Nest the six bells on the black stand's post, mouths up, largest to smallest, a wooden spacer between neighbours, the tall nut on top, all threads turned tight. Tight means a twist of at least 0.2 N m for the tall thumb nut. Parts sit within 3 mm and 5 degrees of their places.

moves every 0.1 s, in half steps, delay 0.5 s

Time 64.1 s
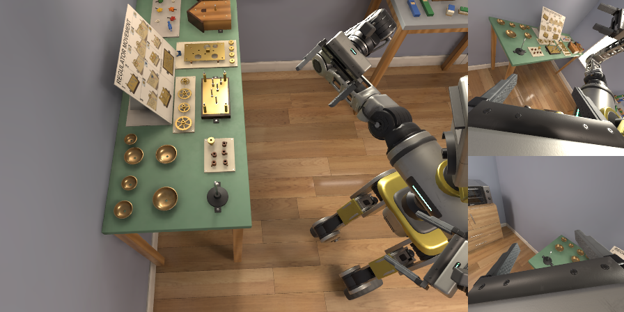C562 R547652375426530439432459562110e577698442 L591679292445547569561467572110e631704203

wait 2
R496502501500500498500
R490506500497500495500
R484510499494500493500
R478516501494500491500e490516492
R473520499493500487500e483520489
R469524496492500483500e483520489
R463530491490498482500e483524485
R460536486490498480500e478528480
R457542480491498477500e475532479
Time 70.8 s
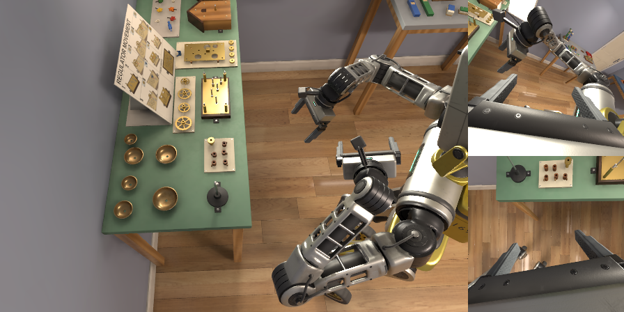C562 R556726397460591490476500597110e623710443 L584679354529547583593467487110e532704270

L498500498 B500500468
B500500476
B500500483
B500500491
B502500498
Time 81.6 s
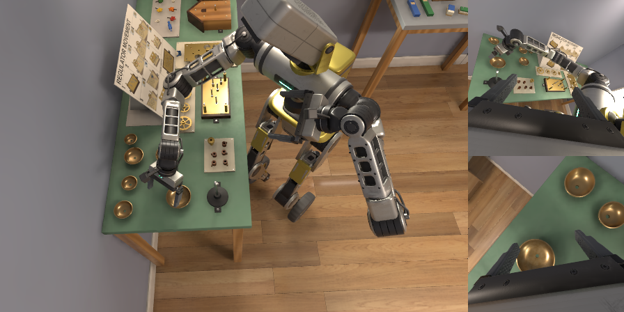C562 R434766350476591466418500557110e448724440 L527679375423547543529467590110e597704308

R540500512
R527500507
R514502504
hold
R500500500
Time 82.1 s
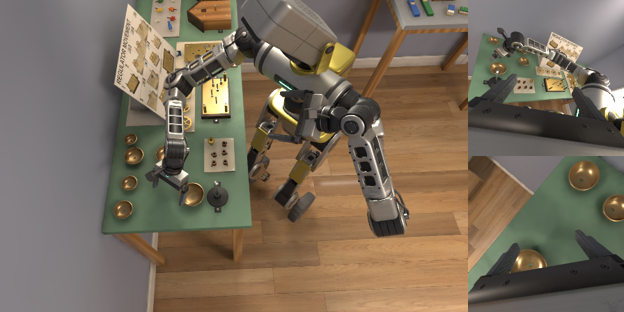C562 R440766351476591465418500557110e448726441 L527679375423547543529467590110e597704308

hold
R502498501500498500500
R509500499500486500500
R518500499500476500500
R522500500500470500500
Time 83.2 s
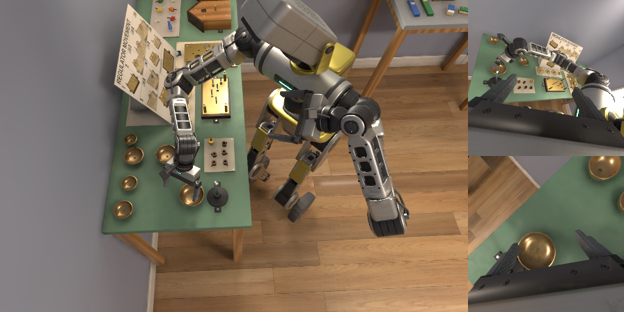C562 R450766353481591462410500544110e448726444 L527679375423547543529467590110e597704308

R519500501500474500500
R511500500500486500500
R503500499500496500500
hold
hold
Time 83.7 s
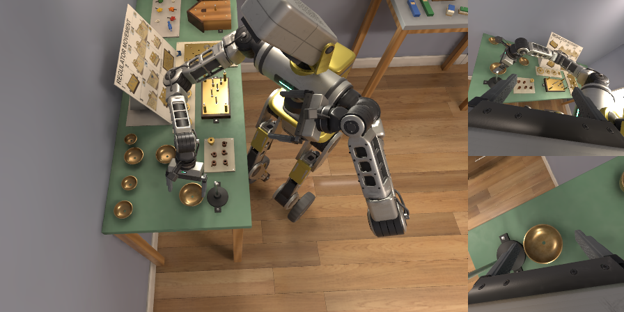C562 R456766353494591459401500515110e447726446 L527679375423547543529467590110e597704308

R500518500
R500536500
R500540500
R498534499
R500522500
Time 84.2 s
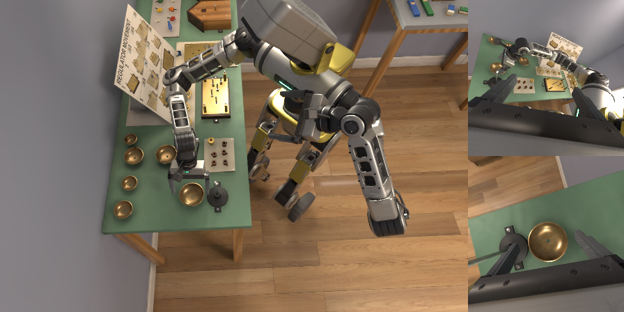C562 R459766353499591458400500503110e447725446 L527679375423547543529467590110e597704308

hold
hold
R500500500500500500469
hold
hold
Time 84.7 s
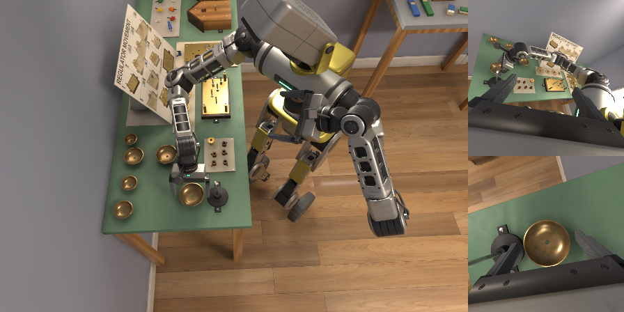C562 R458774353499591458400500503110e448728447 L527679375423547543529467590110e597704308

hold
hold
hold
R500476500
R500452500
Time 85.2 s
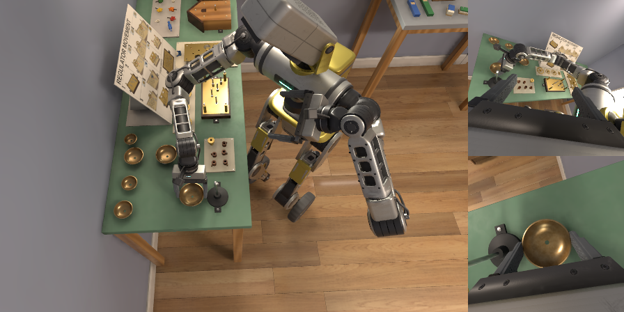C562 R458775353499591458400500503089e448729447 L527679375423547543529467590110e597704308

R503424499
R508408501500498500500
R515398500500494500500
R522400500500492500500
R531404498500492500500
R545414497500492500500
R568448498500492500500
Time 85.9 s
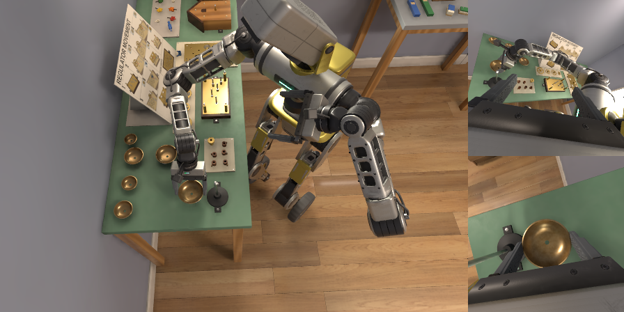C562 R459765353498591458400500503089e447725446 L527679375423547543529467590110e597704308

R581480497498492499500
R570498499
R550502499500496500500
R526504500
hold
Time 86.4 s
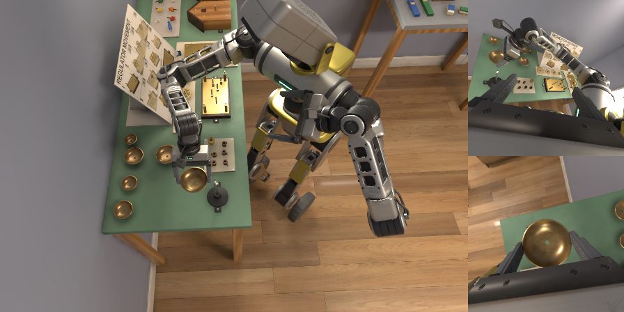C562 R466739353501591458400500496089e444714440 L527679375423547543529467590110e597704308

R500500500
hold
R500500500
R500506500
R500514500
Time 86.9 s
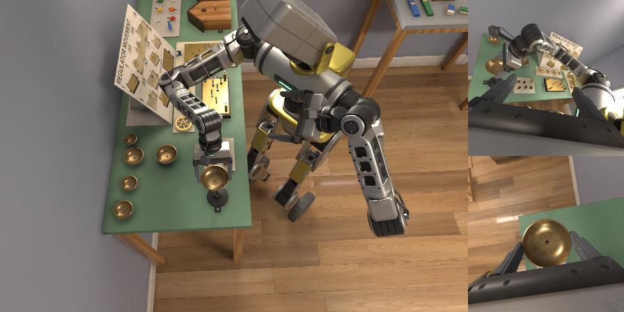C562 R482737352503591458400499492089e446715433 L527679375423547543529467590110e597704308

R500520500
R500524500
R500540500
R500556500
R500566500
R500568500
